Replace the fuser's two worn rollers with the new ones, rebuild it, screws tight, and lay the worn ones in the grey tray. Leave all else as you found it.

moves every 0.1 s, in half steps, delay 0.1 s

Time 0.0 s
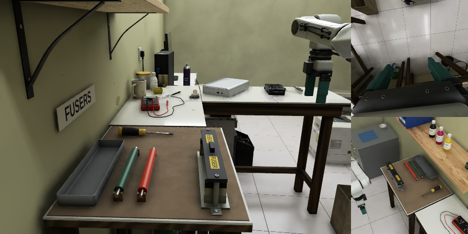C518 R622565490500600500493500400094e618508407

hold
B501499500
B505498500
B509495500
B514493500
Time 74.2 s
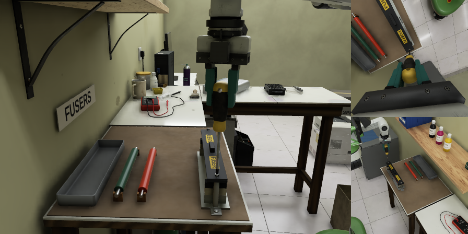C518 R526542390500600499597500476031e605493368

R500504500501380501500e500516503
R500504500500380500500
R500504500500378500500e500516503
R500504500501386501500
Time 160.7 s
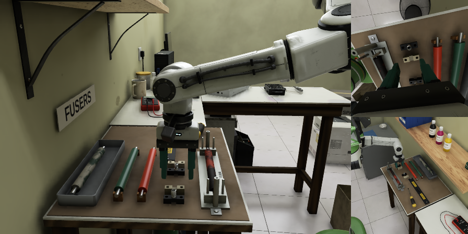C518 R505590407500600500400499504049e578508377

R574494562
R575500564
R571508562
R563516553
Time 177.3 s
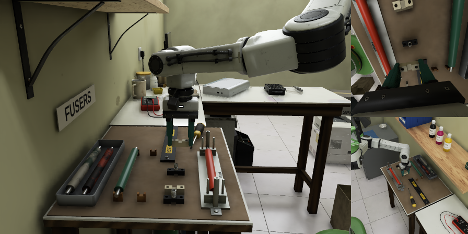C518 R508583441500600500400500504047e566511385

R576480558
R576494558
R566506551
R551512540
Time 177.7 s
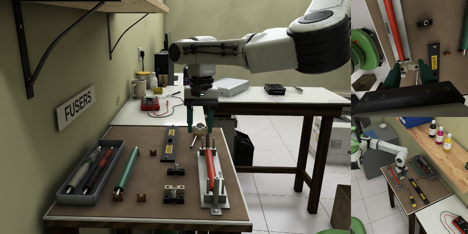C518 R523580453500600500400500504047e567511384

R530520524
R512524510
R501516501
R500506500
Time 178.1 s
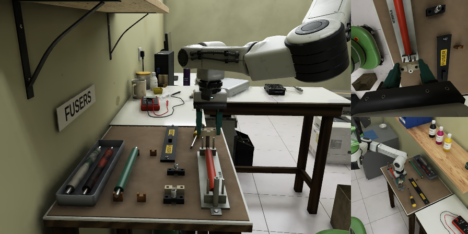C518 R529584457500600500400500504047e568515385

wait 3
R500500500
R500502500
R500506500
R500510500
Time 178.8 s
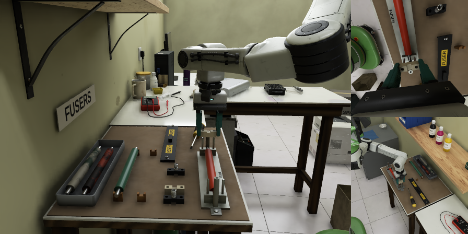C518 R529584457500600500400500504047e568515385

R500512500
R500510500
R500510500
R501510501
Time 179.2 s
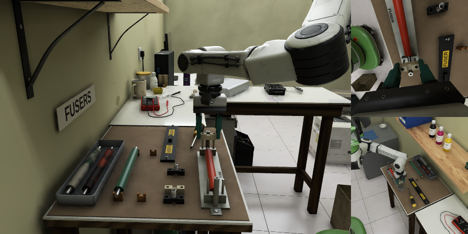C518 R529587457500600500400500504047e568517386

R501512501
R500512500
R500512500
R500510500
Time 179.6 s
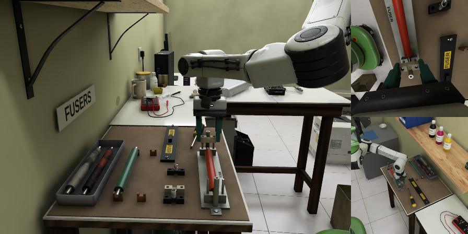C518 R529589457500600500400500504047e569518386

R500510500
R500510500
R500510500
R500512500
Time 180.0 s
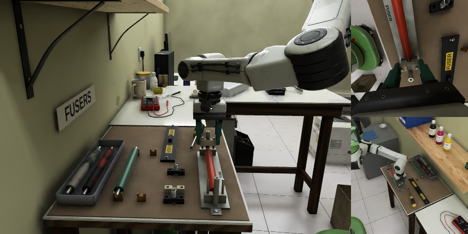C518 R529592457500600500400500504047e569519387

R501512501
R501512501
R500508500500500500511
hold
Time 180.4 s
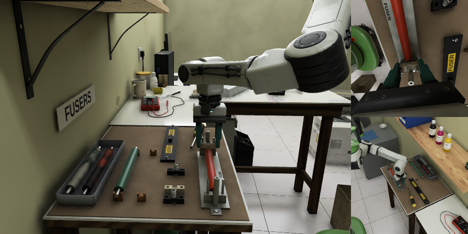C518 R529594457500600500400500504047e569520387

hold
hold
hold
hold
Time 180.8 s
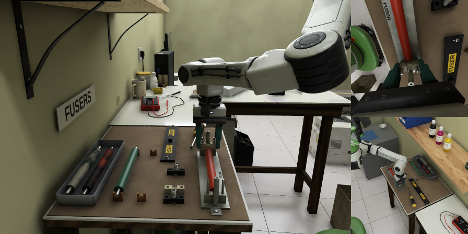C518 R529595457500600500400500504053e569520387

hold
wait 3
R500484500
R500466500
R500444500e490470490
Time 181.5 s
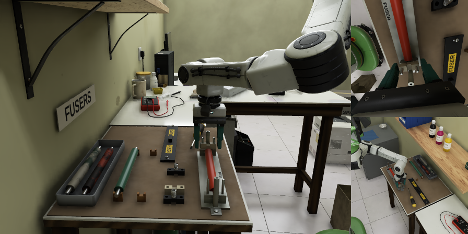C518 R529594457500600500400500504058e569520387

R500430497e489460485
R491438478
R479460457
R465482429
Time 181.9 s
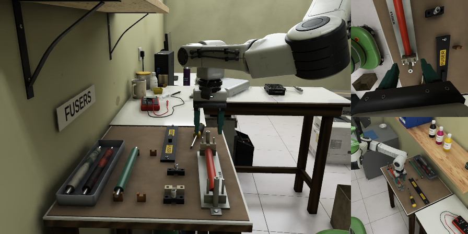C518 R528581456500600500400500504058e568513384

R455494408
R452500398
R449500395
R447500396
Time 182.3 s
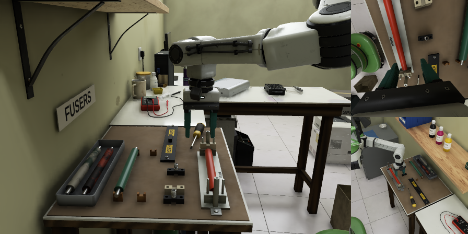C518 R519579438500600500400500504058e575507379

R450502396
R452510398e509486492
R453520405
R465542426
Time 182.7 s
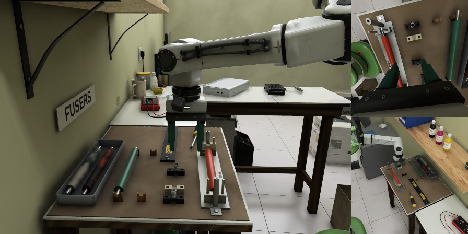C518 R509580417501600500400501504058e578504376

R476560454
R488560475
R495544491
R499522499
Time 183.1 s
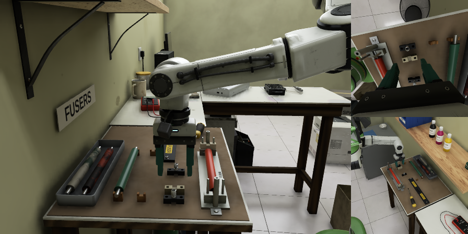C518 R503590405501600501400501504058e577509378

R501508501
hold
hold
hold
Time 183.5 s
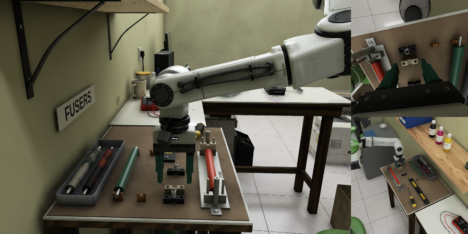C518 R503593405500600500400500504058e577511379

R499516501500498500500
R499532501500494500500
R501538501
R501530499499498501460
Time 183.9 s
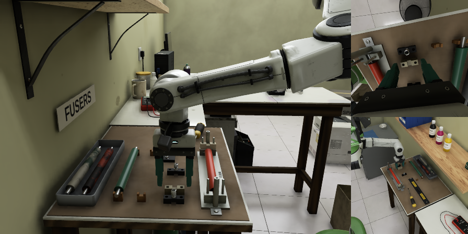C518 R503597405500600500400500503058e577513380

R500518500500500500460e496504504
R500508500500500500460
R500502500500500500460
R501500501500500500460
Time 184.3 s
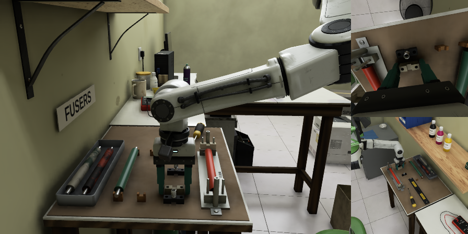C518 R503601405500600500400500502048e576515381

R500500500500500500490
R500500500500500500490
R500498500500500500490
R500496500
R500488500
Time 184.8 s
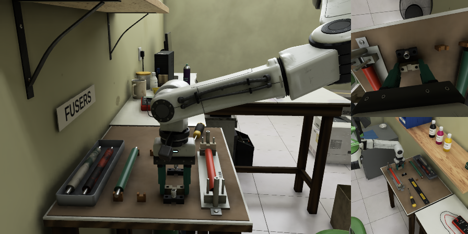C518 R503601405500600500400500502047e576515381

R500476500
R500456500
R504436499
R519420491
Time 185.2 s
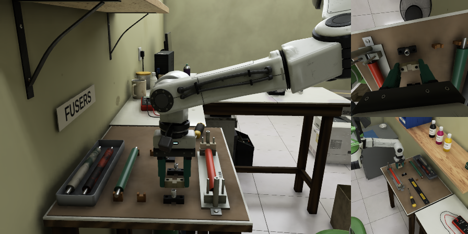C518 R503595405500600500400500502047e577512379

R539416483e544450468
R568438470500502500500e569458466
R585468462500504500500e590472468
R586494461e590486477
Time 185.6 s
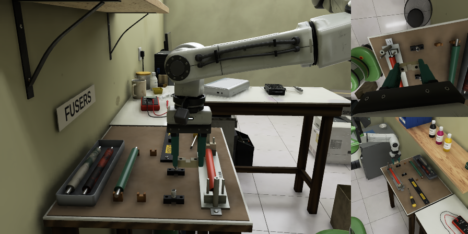C518 R513580400500600500400500503047e586503373

R575506466501502499500
R546520479
R520528492
R503520500
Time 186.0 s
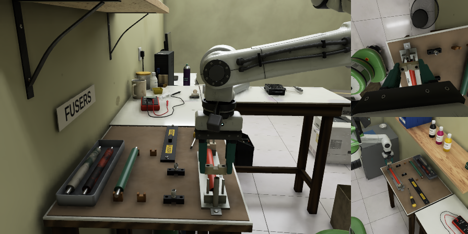C518 R526582394500600500400500504047e602502370

R500506500
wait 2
R500502500
R500504500
R500506500
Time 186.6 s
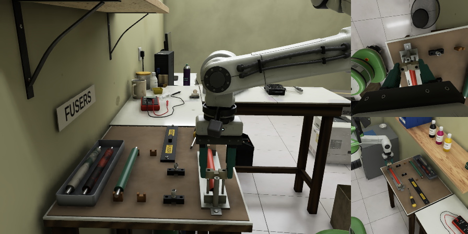C518 R526584394500600500400500504047e602504370

R500508500
R500510500
R500512500
R500512500
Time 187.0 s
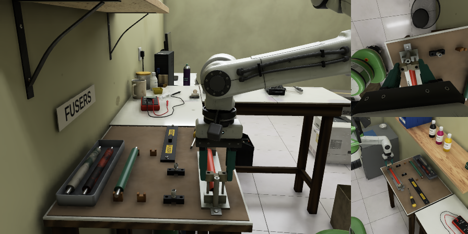C518 R526586394500600500400500504047e602505371

R501510501
R501510501
R500510500
R500512500
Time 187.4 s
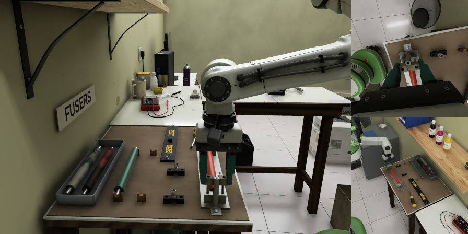C518 R526589394500600500400500504047e602506371

R500512500
R500510500
R500510500
R500512500
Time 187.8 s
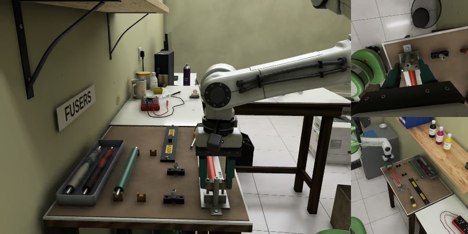C518 R526591394500600500400500504047e601508372

R500512500
R500510500
R500510500
R500508500500500500511
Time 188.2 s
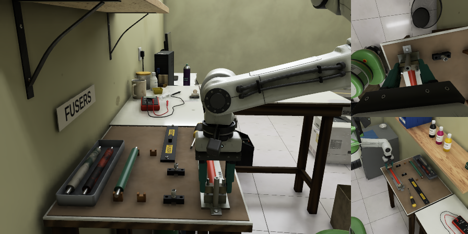C518 R526594394500600500400500504047e601509372

hold
hold
hold
hold
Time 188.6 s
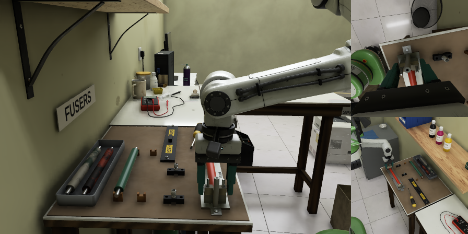C518 R526595394500600500400500504058e601510372

hold
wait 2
R501484501
R501466501
R500444500
